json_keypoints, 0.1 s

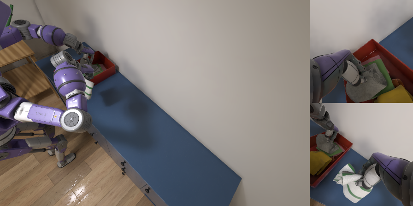R 424 -190 257, -11 0 -99, 99 0 -11, 5, tips 15 27 125, 22 48 125, 7 47 125, -10 43 56. L 590 54 121, -11 1 -99, -99 6 11, 4, tips 16 -28 124, 26 -47 125, 6 -47 125, -10 -44 55. Base. Camera 175 -805 1000, 49 26 -83, 66 -73 16
{"right": {"points": [437.0, -189.0, 376.0, 411.7, -189.6, 258.0, 436.8, -189.6, 255.4], "thumb": [14.8, 27.1, 124.9], "index": [22.0, 47.7, 124.9], "middle": [7.3, 47.0, 125.0], "ring": [-9.9, 43.0, 56.0]}, "left": {"points": [603.4, 52.8, 240.6, 578.5, 54.2, 122.6, 601.9, 52.9, 120.0], "thumb": [16.1, -28.2, 124.5], "index": [25.9, -46.7, 124.5], "middle": [6.1, -46.9, 125.2], "ring": [-9.9, -43.5, 55.5]}, "base": [0.0, 0.0, 0.000]}

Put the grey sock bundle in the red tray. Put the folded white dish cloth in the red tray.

{"right": {"points": [437.1, -188.8, 376.3, 414.2, -189.3, 258.1, 434.1, -189.3, 256.0], "thumb": [17.5, 54.5, 115.8], "index": [19.9, 35.4, 119.3], "middle": [5.3, 37.3, 119.1], "ring": [-9.9, 42.3, 56.5]}, "left": {"points": [612.0, 50.7, 234.3, 586.8, 52.5, 116.6, 606.7, 51.2, 114.0], "thumb": [18.1, -58.8, 112.6], "index": [18.6, -34.4, 118.4], "middle": [4.3, -33.4, 116.6], "ring": [-9.9, -43.5, 55.4]}}
